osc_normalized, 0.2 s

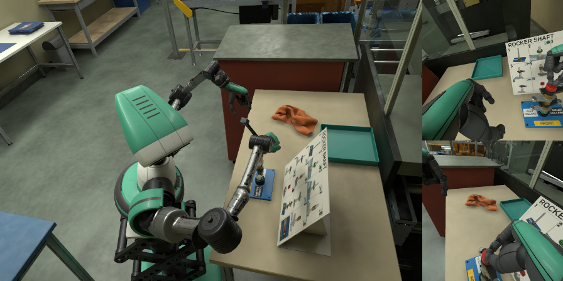R 489 43 1086, -25 44 -86, 87 50 0, 0, tips 16 40 124, 17 51 125, 6 44 71, -10 40 63, -21 39 56. L 449 232 1144, 1 -34 -94, -100 0 -1, 28, tips 16 -17 124, 15 -76 125, 7 -44 74, -10 -40 66, -21 -39 60. Base. Camera 293 -817 1922, 0 75 -66, 99 -10 -12

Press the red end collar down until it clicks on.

[-0.001, -0.002, -0.030, 0.000, 0.000, 0.000, 1.00, 0.007, 0.046, -0.018, 0.010, -0.046, -0.019, 0.000, 0.000, -0.012, 0.000, 0.000, -0.007, 0.005, 0.004, -0.009, 0.000, 0.000, 0.000, 0.000, 0.000, 0.000, 0.42, 0.000, 0.000, 0.000, 0.000, 0.000, 0.000, 0.000, 0.000, 0.000, 0.000, 0.000, 0.000, 0.000, 0.000, 0.000, 0.000, 0.000, 0.000]
